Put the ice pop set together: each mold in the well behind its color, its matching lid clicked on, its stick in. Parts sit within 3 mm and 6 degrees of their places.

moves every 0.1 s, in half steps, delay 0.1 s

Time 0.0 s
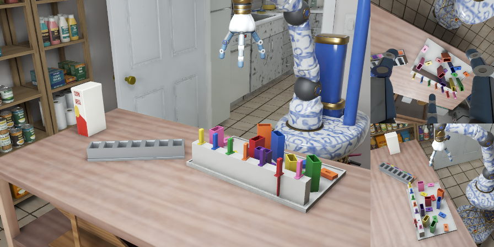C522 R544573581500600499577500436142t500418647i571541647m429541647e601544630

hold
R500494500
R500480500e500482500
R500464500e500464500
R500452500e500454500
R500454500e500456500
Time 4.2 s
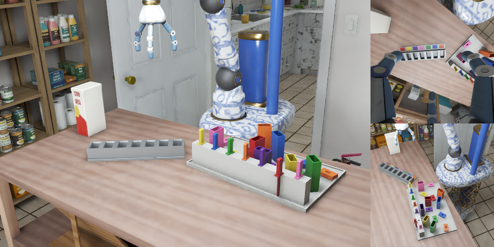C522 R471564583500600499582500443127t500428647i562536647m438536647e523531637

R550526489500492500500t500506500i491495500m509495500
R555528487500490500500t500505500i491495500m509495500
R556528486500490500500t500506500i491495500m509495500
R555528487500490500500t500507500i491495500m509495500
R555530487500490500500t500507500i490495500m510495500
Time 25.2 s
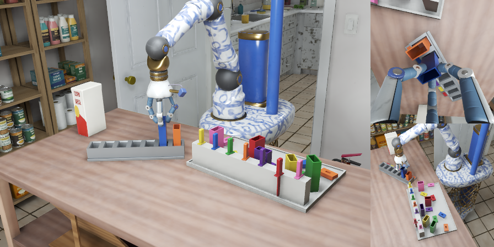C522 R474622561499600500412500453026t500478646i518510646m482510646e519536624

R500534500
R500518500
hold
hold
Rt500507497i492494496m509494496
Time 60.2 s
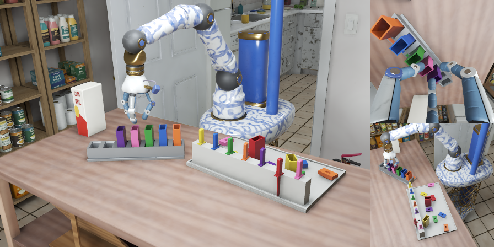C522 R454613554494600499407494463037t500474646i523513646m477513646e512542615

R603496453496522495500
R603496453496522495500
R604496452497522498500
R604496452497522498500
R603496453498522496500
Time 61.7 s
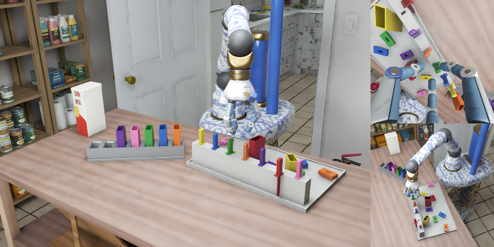C522 R538610516500600492403502526037t500474646i523513646m477513646e541545602

R603502453498522496500
R603510453499522497500
R593524457502520497500
R581540461506516499500
R551546475506510499500
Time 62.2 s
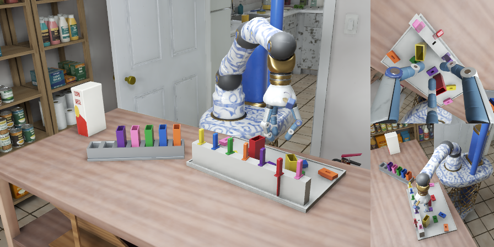C522 R564612505501600492410504544037t500474646i523513646m477513646e552559590

R524542489504506500500
R504524498503502499500
R500508500
hold
hold
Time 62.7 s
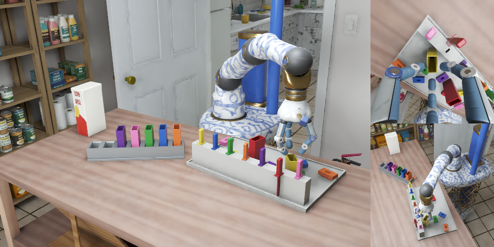C522 R571621501501600496413503549037t500474646i523513646m477513646e556569583

hold
hold
R499514502503500499500t500497500i503502500m498502500
R500530504507500500500
R499538502
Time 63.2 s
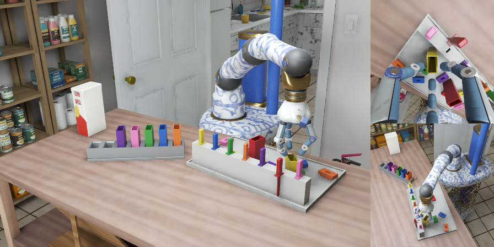C522 R571622502501600497413502549039t500472646i524514646m476514646e556569583

R500532500
R499518502
hold
hold
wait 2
Rt500502500i498499500m502499500
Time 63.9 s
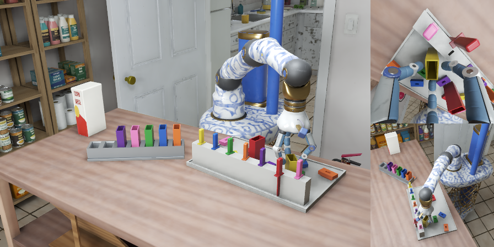C522 R571628502501600499413501549043t500471646i526515646m475515646e556570582

Rt500504500i496498500m504498500
Rt500504500
Rt500504500i496498500m504498500
Rt500504500i496498500m504497500
Rt500504500i496498500
Rt500504500i496497500m504497500
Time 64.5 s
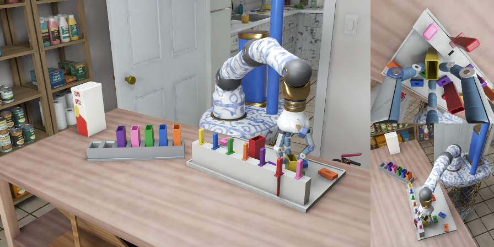C522 R571628502501600499413501549031t500477646i521512646m480512646e556570582

Rt500504500i496497500m504498500
Rt500499500i501500500m502499500
Rt500504498i495497497m505497497
Rt500508496i490494495m510494495
Rt500512495i485491493m513493493
Rt500508497i491494496m508496496
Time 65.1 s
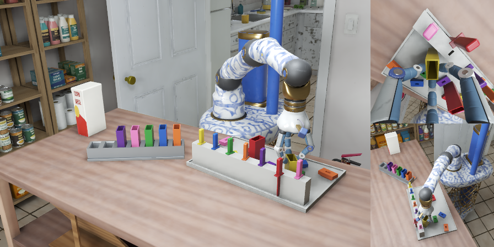C522 R571628502501600499413501549026t500479646i518511646m483510646e556570582

hold
Rm507496497
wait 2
R500476500498502499500
R500448500494502498500i491493495m508495496
R499416502488500497500t500508497i490493495
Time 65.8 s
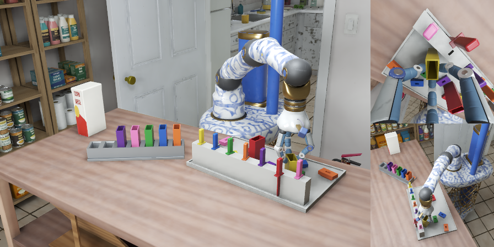C522 R571626502501600499413502549025t500479646i518511646m483510646e556570582

R498398503483500497500m509495496
R491388506482500495500
R479392511485500498500t500509497
R455410519
R435432525501500503500t500510496i489492494m510494495
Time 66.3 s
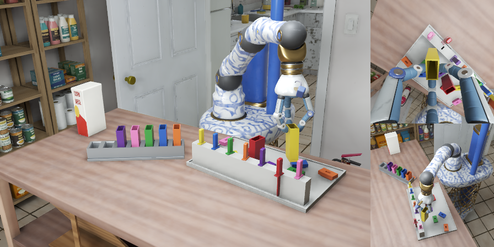C522 R569601503504599485413511549025t500479646i518511646m483509646e554559590

R437458524505500503500
R453474518506500502500i488491494m511494495
R475488510
Rt500510495
hold
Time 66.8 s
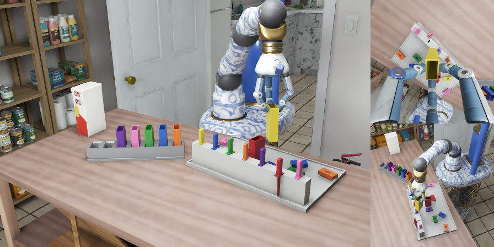C522 R556590508503599487413509549025t500479646i518511646m483509646e548555592

hold
B500499500
B500491500
B500478500
B501463501
